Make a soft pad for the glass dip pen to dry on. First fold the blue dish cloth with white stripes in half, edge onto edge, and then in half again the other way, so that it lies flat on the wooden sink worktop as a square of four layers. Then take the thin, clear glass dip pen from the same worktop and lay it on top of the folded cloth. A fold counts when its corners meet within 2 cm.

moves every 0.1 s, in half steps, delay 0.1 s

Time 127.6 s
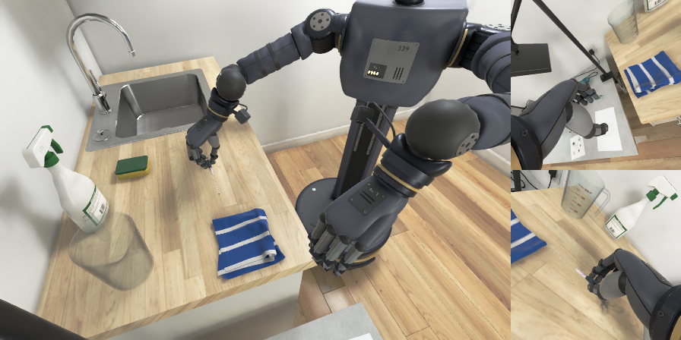C544 R463621376501600500412501453007t515534625i522557626m504556625r487550621l472552609e478602463 L530597301500600500588500547056t515488625i521418625m504418626r488417622l472416610e623563345

R536502401499476501500
R535502402499476501500
R536502404497476500500
R536504404499474499500
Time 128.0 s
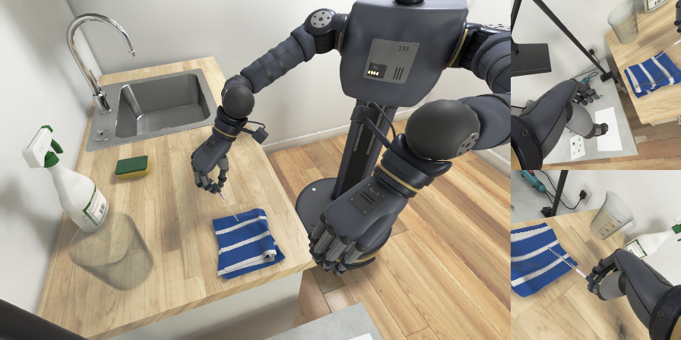C544 R471622354500600501422500437007t515534625i522557626m504556625r487550621l472552609e483603445 L530597301500600500588500547056t515488625i521418625m504418626r488417622l472416610e623563345

R534510407500476500500
R524528433499484501500
R514544463497492500500e516510484
R504548487e506514500
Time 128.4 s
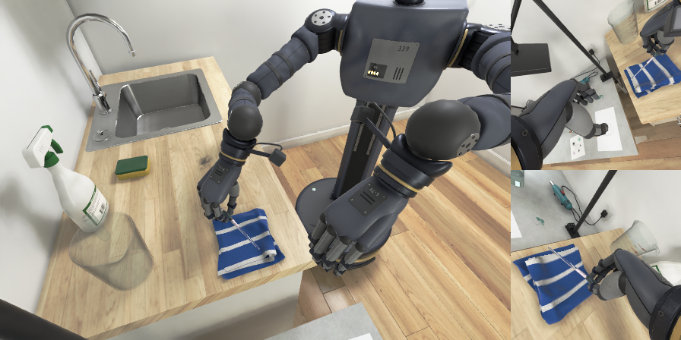C544 R478625335500600501434501425007t515534625i522557626m504556625r487550621l472552609e491601430 L530597301500600500588500547056t515488625i521418625m504418626r488417622l472416610e623563345

R499540499
R499530501
R500522500t500509497i499495498m500498499
R501512499t500503499i500498499m500499499r500499500
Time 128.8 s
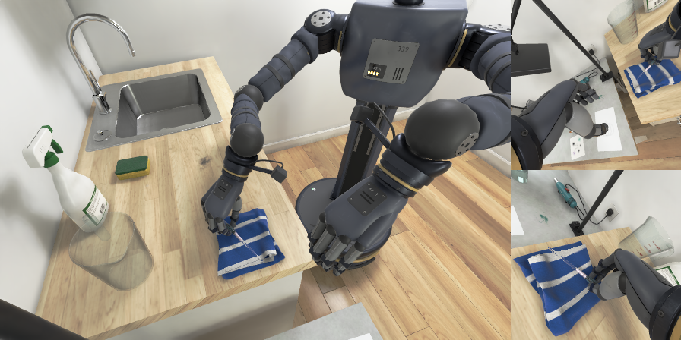C544 R479634333500600500435500424007t515534625i522557626m504556625r487550621l472552609e492604431 L530597301500600500588500547056t515488625i521418625m504418626r488417622l472416610e623563345

R501504501t500499500i500501500m500501500r500501500l500501500
Rt500498500i500502500m500502500r500503500l500503500
Rt500497500i500503500m500504500r500504500l500504500
Rt500496500i500504500m500505500r500505500l500505500
